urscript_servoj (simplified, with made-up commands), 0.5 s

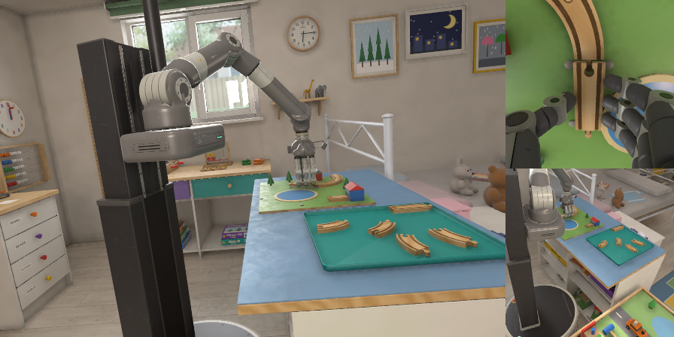R joints -85 60 -34 92 32 49 92, 347 516 828, 0 0 -100, 26 -97 0, 35, tips 0 -31 176, 30 26 178, 0 27 178, -30 28 178. Torso joints 825. Base. Camera 591 -783 1121, -34 92 -17, 94 33 -10
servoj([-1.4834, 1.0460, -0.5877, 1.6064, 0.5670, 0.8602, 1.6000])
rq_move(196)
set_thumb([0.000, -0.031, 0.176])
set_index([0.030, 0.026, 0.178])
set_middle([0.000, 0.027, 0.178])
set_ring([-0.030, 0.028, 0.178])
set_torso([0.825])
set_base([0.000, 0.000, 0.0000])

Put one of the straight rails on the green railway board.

servoj([-1.4750, 1.0652, -0.5780, 1.5954, 0.5783, 0.8481, 1.5985])
rq_move(221)
set_thumb([0.000, -0.021, 0.173])
set_index([0.030, 0.021, 0.176])
set_middle([0.000, 0.022, 0.177])
set_ring([-0.030, 0.024, 0.177])
set_base([0.000, 0.000, 0.0003])
